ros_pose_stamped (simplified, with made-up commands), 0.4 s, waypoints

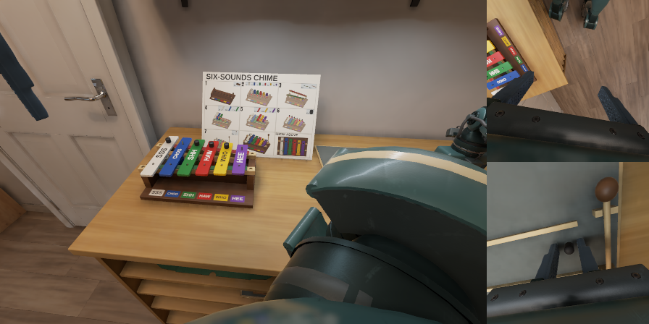R -82 -781 22, -1 0 -100, -81 -59 1, 32. L 353 -2 369, 0 0 -100, 0 100 0, 110. Base. Head -48 38. Camera 87 -64 439, 52 -59 -62, -75 -67 0
right_pose: {position: {x: -0.0817, y: -0.7808, z: 0.0225}, orientation: {x: 0.892, y: -0.452, z: -0.006, w: 0.001}}
right_gripper: {position: 0.0317}
left_pose: {position: {x: 0.3525, y: -0.0019, z: 0.3692}, orientation: {x: 0.000, y: 1.000, z: 0.000, w: 0.000}}
left_gripper: {position: 0.1100}
base: {forward: 0.0000, left: 0.0000, turn_left: 0.000}
head: {pan: -0.842, tilt: 0.670}

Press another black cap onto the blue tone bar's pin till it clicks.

right_pose: {position: {x: -0.0819, y: -0.7809, z: 0.0228}, orientation: {x: 0.895, y: -0.447, z: -0.006, w: 0.000}}
right_gripper: {position: 0.0087}
left_pose: {position: {x: 0.3527, y: -0.0015, z: 0.3693}, orientation: {x: 0.000, y: 1.000, z: 0.000, w: 0.001}}
base: {forward: 0.0001, left: 0.0000, turn_left: 0.000}
head: {pan: -0.840, tilt: 0.669}
